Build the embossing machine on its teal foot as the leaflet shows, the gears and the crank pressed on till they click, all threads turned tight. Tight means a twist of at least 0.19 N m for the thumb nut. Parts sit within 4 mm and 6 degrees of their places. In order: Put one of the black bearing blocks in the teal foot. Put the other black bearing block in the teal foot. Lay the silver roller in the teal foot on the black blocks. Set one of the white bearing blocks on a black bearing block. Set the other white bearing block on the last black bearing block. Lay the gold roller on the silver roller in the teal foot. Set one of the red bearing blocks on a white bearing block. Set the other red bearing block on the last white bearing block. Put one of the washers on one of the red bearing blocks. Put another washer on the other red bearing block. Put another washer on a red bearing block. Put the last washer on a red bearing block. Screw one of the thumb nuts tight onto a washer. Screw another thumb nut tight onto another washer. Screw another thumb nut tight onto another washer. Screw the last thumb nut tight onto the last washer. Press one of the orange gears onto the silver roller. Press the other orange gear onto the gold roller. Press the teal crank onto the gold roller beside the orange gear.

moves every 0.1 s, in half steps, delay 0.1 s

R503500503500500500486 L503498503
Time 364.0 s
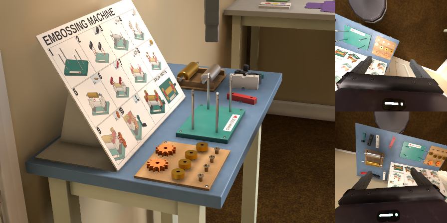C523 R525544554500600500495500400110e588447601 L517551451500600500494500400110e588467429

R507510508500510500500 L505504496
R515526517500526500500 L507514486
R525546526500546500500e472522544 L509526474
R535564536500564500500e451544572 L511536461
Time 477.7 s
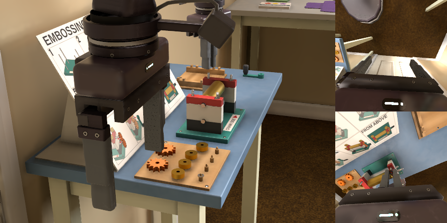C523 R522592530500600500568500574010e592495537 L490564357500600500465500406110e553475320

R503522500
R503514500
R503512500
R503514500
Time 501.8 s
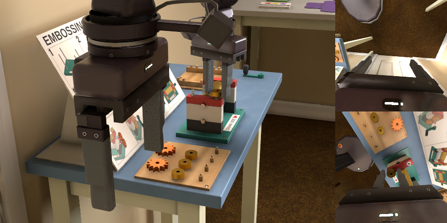C523 R525596496500600500419500558033e583492528 L490564357500600500465500406110e553474320

R503500500500422500500
R503500500500452500500
R501498502500478500500
hold
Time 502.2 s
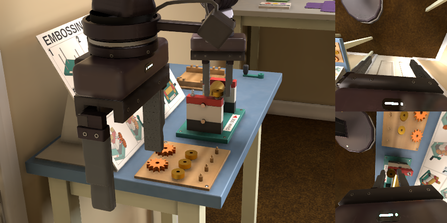C523 R525596496500600501401500511033e582492528 L490564357500600500465500406110e553475320

hold
R504498502498500501484
hold
R501500502500500500500
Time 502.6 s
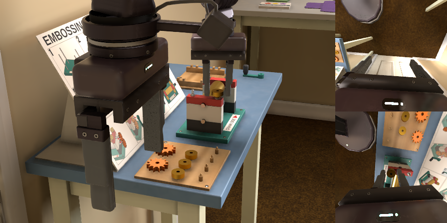C523 R525596496500600500401500510033e583491528 L490564357500600500465500406110e553475320

hold
hold
R503498500
R503498500500506500500
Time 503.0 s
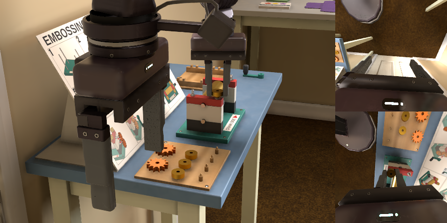C523 R525596496500600500401500510023e583491528 L490564357500600500465500406110e553475320

R503498500500542500492
R503498500500582500500
R503498500500600500500
R503498500498602501500
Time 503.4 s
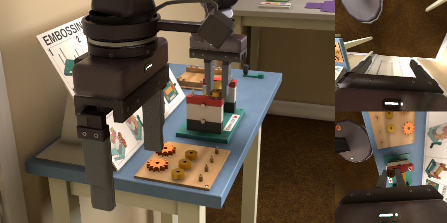C523 R525596496500600500413500550023e583494529 L490564357500600500465500406110e553475320

R503498500500602500500
R503498500500600500500
R503498500500600500500
R503498500500602500500e496520501
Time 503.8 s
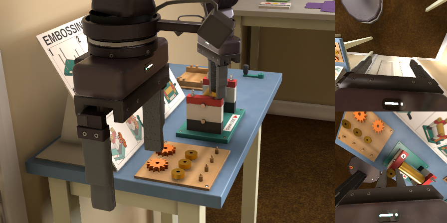C523 R525596496500600500473500596023e584499532 L490564357500600500465500406110e553475320

R503498500501602502500e500502500
R501498502500602500500e496496495
R501498502500600500500
R501498502501600502500e497496497
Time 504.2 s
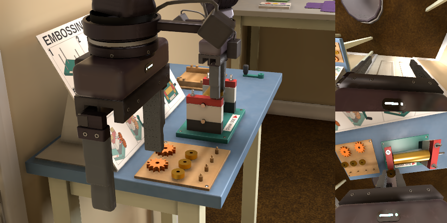C523 R525596496500600500549500587023e584501532 L490564356500600500465500406110e553475320

R501498502500602500500
R501498502500602500500e497498497
R501498502500602500500e496496495
R503498500500602500500
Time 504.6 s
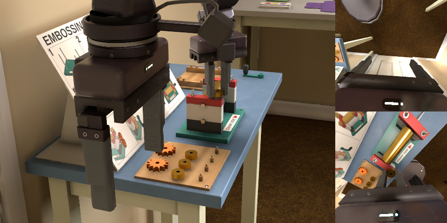C523 R525597496500600500596500529023e584501532 L490564357500600500465500406110e553475320

R503498500500602500500e497498497
R503498500500600500500
R503498500500600500500e493502495
R503498500500602500500e492500494
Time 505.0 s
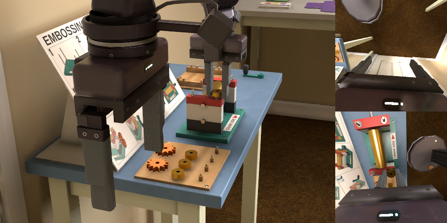C523 R525597496500600500588500453023e584501533 L490564357500600500465500406110e553475320

R503498500500602500500e496498495
R503498500500602500500e495498494
R503498500500602500500
R503498500500602500500e493504495
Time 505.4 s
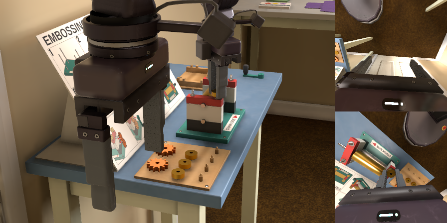C523 R525597496500600500530500405023e584501532 L490564357500600500465500406110e553475320

R503498500500602500500e495494494
R503498500500596500500
R503498500500572500500
R503498500500546500500
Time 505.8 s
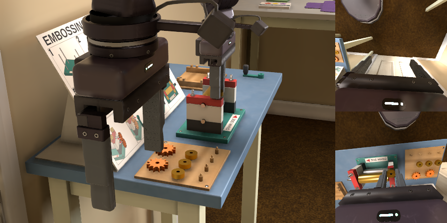C523 R525597496500600500458500409023e584502533 L490564357500600500465500406110e553475320

R503498500500524500500
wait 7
R503496500500500500510
hold
hold
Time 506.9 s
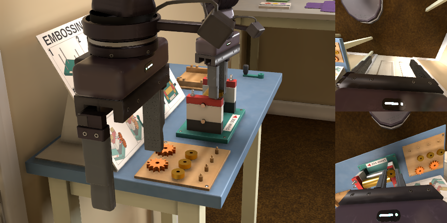C523 R525597496500600500445500417023e584503533 L490564357500600500465500406110e553475320

hold
hold
hold
R503500500500476500500
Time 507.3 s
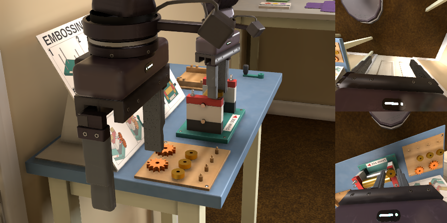C523 R525596496500600500445500417033e584503533 L490564356500600500465500406110e553475320

R503500500500432500500e496482493
R503500500500402500500
R503498500500394500500
R504500502500392500500e492482488
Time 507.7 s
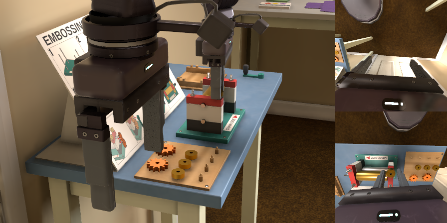C523 R524596495500600500486500401033e584500532 L490564357500600500465500406110e553475320

R503498503500392500500
R503498503500392500500e494476487
R503498500500392500500
R503500500500392500500
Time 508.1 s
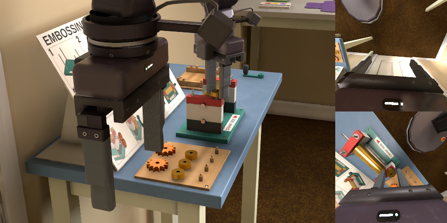C523 R525596496500600500563500422033e583495530 L490564357500600500465500406110e553475320

R503500500500394500500
R503498500500392500500e496492493
R503498500500392500500e497506500
R504500502500392500500
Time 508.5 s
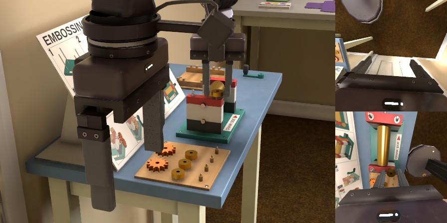C523 R524596495500600500600500494033e582492528 L490564356500600500465500406110e553475320

R503500503498392501500e499500498
R501498502498394501500e499502498
R503498500500394500500e497506500
R503498500500392500500
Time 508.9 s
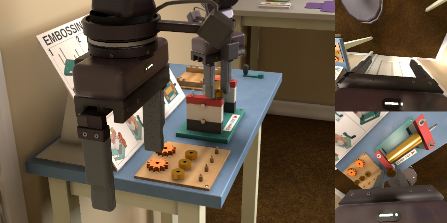C523 R525596496500600500572500569033e583492529 L490564357500600500465500406110e553475320

R504500502500392500500e496502498
R503500500500392500500
R501498502500394500500e497506500
R501498502498392501500
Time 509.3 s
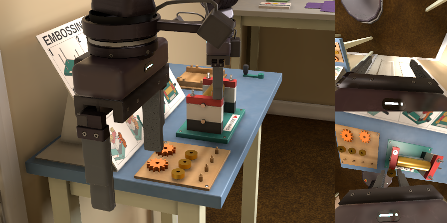C523 R525596496500600500499500600033e582492528 L490564357500600500465500406110e553474320

R504500502498392501500e500502500
R504498502500392500500e497500497
R503498500500394500500e496504498
R501498502500392500500
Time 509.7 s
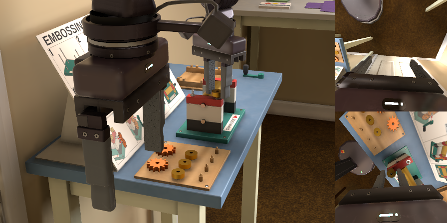C523 R525596496500600500426500567033e583492528 L490564357500600500465500406110e553475320

R501500502500392500500e496504498
R503498500500410500500
R504500502500438500500
R504500502500464500500
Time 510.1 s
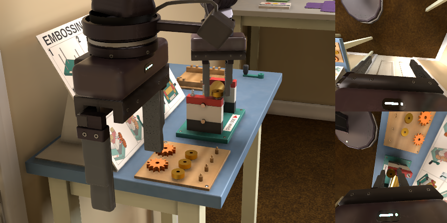C523 R525596496500600500400500496033e582492528 L490564356500600500465500406110e553475320

R503498500
hold
hold
R501500502498500501484
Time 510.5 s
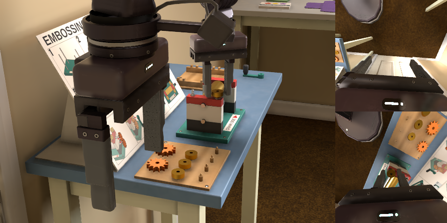C523 R525596496501600500402501480033e582491528 L490564357500600500465500406110e553475320

hold
hold
hold
hold
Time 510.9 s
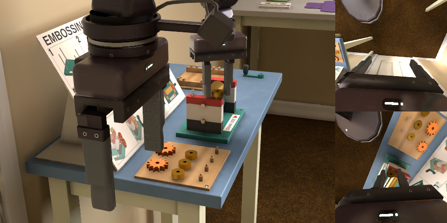C523 R525596496500600500402500480030e583491528 L490564357500600500465500406110e553475320

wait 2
R503498500500500500492
R503498500500524500500
R503498500500568500500
R503498500500598500500
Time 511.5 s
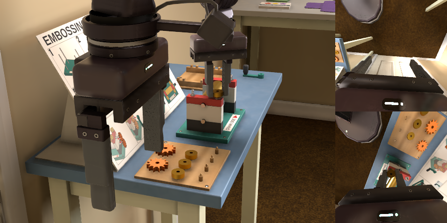C523 R525596496500600500401500487023e583491528 L490564357500600500465500406110e553475320

R503498500500606500500
R503498500500608500500
R503498500500608500500
R503498500500608500500
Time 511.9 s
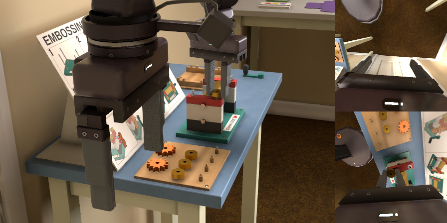C523 R525597496500600500421500561023e583497531 L490564357500600500465500406110e553475320

R503498500500608500500
R503498500500608500500e496508498
R503498500500608500500e495496494
R503498500500606500500
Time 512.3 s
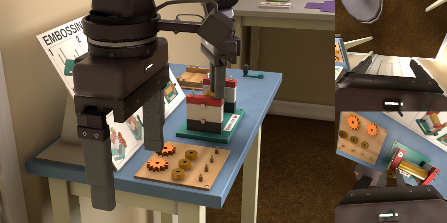C523 R524597496500600500491500600023e584501533 L490564357500600500465500406110e553475320

R504498499500606500500e493502495
R504498499500608500500
R504498499500608500500e495496494
R504498499500608500500e495496494
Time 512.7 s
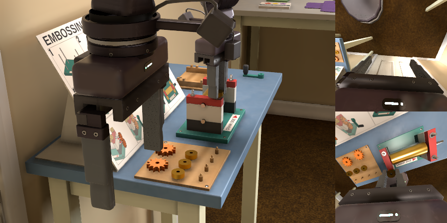C523 R524597496500600500567500574023e584502533 L490564357500600500465500406110e553474320

R504498499500608500500e497498497
R504498499500606500500e497498497
R504498499500606500500
R502498499500608500500e496504498
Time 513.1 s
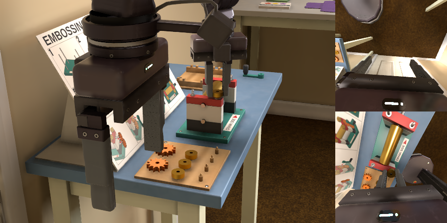C523 R525597496500600501600500502023e584501532 L490564357500600500465500406110e553475320

R502498499498608501500e493502495
R502498499498608501500e495504497
R502498499498608501500e497500497
R502498499498608501500e499502498
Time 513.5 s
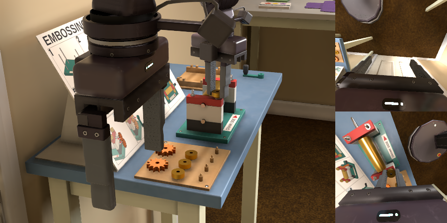C523 R525597496500600501569500428023e584501532 L490564357500600500465500406110e553474320

R502498499498608501500e497500497
R502498499498608501500
R502498499500608500500e500512503
R503498500500592500500
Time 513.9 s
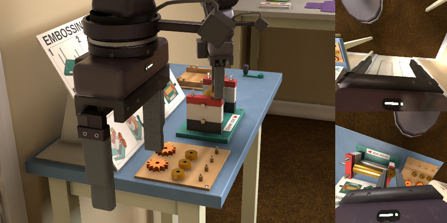C523 R525597496501600500494500400023e584502532 L490564357500600500465500406110e553475320

R503498500500562500500
R503498500500534500500
R503498500500514500500
hold
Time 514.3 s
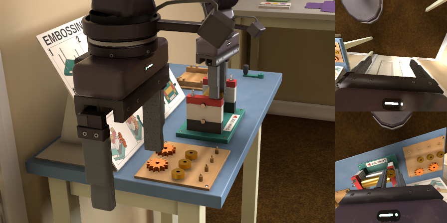C523 R525597496501600500446500416023e584504533 L490564357500600500465500406110e553475320

hold
R503498500500500500510
hold
hold
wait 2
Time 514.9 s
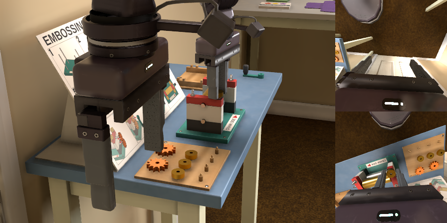C523 R525597496501600500445500416033e584504533 L490564357500600500465500406110e553475320

hold
R501500502500492500500
R501500502500454500500
R503498500498414501500e498480494
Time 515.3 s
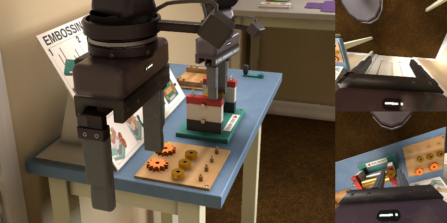C523 R525597496501600500451500413033e584504533 L490564357500600500465500406110e553475320

R503498500498396501500
R504498502501392502500
R504498502501392502500
R501498502500394500500e494476487
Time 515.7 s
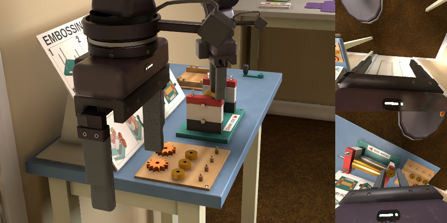C523 R525597496500600500528500404033e584500532 L490564356500600500465500406110e553475320

R501500502500394500500
R503500500500392500500
R503498500500392500500e492478485
R503498503500392500500
